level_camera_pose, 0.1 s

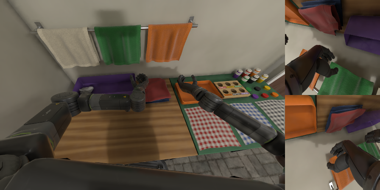R 281 423 452, 27 -10 96, -74 62 27, 35, tips 15 22 124, 21 72 125, 4 71 125, -13 72 122, -28 75 110. L -49 422 457, -45 -12 88, -67 -61 -43, 35, tips 15 -22 124, 21 -71 125, 4 -72 125, -12 -73 121, -27 -75 109. Base. Head 5 52. Camera 1419, 0 80 60, 100 0 0
R570606363527490596426562527035t500500500i500500500m500500500r500500500l500500500 L488605364455488588433439457035t500500500i500500500m500500500r500500500l500500500 B500500500 E500500

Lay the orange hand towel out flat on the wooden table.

R569605366521479595434569530035i500499499 L491605365462478590440431458035
